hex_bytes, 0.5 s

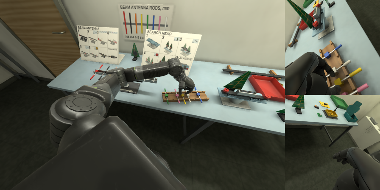R 548 289 -237, 0 100 1, 92 0 39, 96, tips 15 -12 123, 21 106 124, 4 106 125, -13 107 122, -28 104 102. L 259 491 397, 0 100 0, -100 0 -2, 10, tips 15 -29 124, 15 -66 125, 6 -43 74, -10 -40 66, -21 -39 59. Base. Head 45 50. Camera 543, -2 79 62, 100 3 0

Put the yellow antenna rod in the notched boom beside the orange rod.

8008008008008008000008008008008008008008008008008008008008008008007F5804892800800800EE880380880D8048038088017FA8117F78008107FC80180C800800800800800
